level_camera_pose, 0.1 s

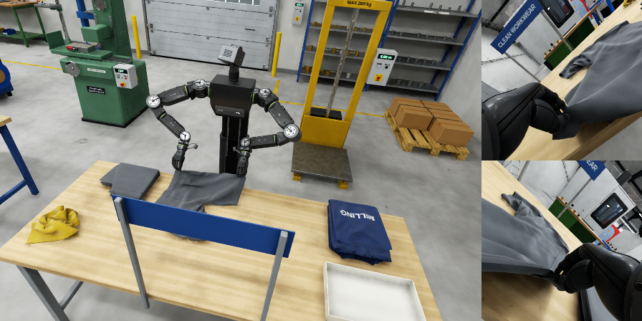R -306 1059 1343, -5 97 -24, -21 -25 -95, 0, tips 14 37 102, 18 49 105, 3 48 105, -11 43 103, -23 44 92. L 64 1059 1314, -6 97 -24, 19 25 95, 1, tips 15 -36 102, 19 -50 105, 3 -49 105, -10 -44 103, -23 -46 92. Base. Camera 1155, 4 58 81, 100 -7 0
R424765586495597476479475405000t500500500i500500500m500500500r500500500l500500500 L516765579494597476519525595001t500500500i500500500m500500500r500500500l500500500 B500500500

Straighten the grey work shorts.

R425772592495598479479479404000t501515493i499488495m501495498 L518772585495598479520521596000t500485493i499512495m500507497r500501500l500501500
